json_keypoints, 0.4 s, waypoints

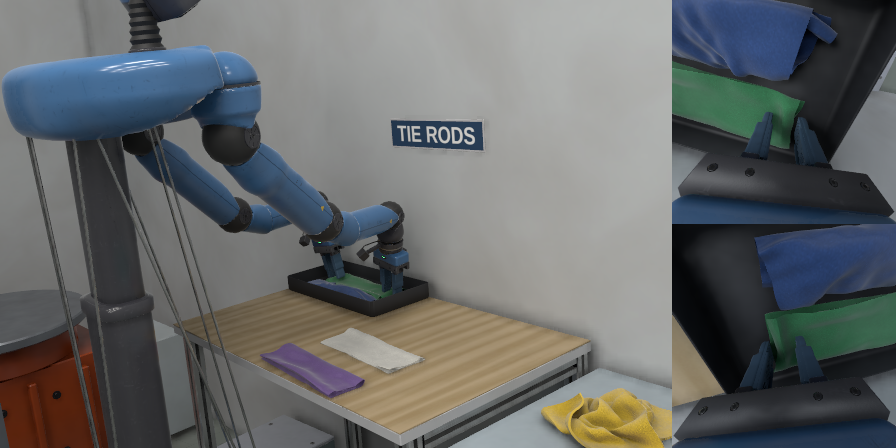R 660 17 888, 9 17 -98, -1 99 17, 33. L 665 276 888, 9 -17 -98, 2 98 -17, 33. Base. Camera -689 -1557 1544, 59 78 -22, 78 -61 -9
{"right": {"points": [649.3, -3.6, 1005.6, 660.3, -9.2, 883.3, 659.6, 43.2, 892.5]}, "left": {"points": [654.5, 296.6, 1005.4, 666.1, 301.6, 883.2, 664.8, 249.9, 892.3]}, "base": [0.0, 0.0, 0.000]}

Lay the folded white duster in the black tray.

{"right": {"points": [648.7, -10.6, 1009.7, 659.8, -20.4, 886.7, 659.1, 40.0, 897.1]}, "left": {"points": [655.0, 303.7, 1009.4, 666.7, 313.2, 886.5, 665.3, 252.6, 897.0]}, "base": [-0.1, 0.3, 0.000]}
